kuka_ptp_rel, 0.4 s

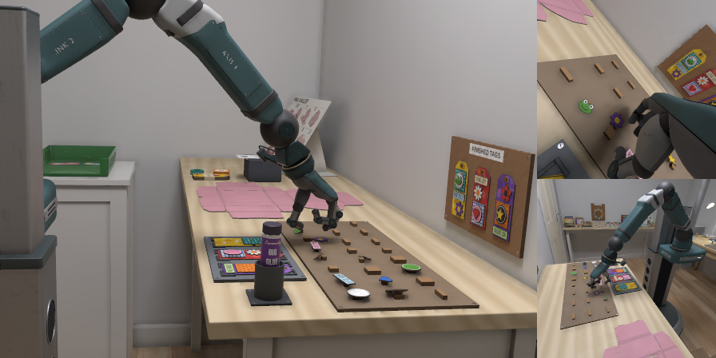R joints 78 43 95 12 0, 205 -599 23, -3 10 -99, 22 -97 -11, 28, tips 16 17 107, 16 77 107, 7 43 74. Torso joints 595. Base. Camera -977 -296 343, 97 -17 -17, -16 -99 4

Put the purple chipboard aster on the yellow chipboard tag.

PTP_REL {A1 0.52, A2 2.92, A3 -1.97, A4 -0.14, A5 0.17}
GRIP(23.9)
SET_thumb({thumb_x 0.4, thumb_y 2.4, thumb_z -0.1})
SET_index({index_x 0.5, index_y -2.5, index_z -0.3})
SET_middle({middle_x -0.6, middle_y 0.0, middle_z -1.4})
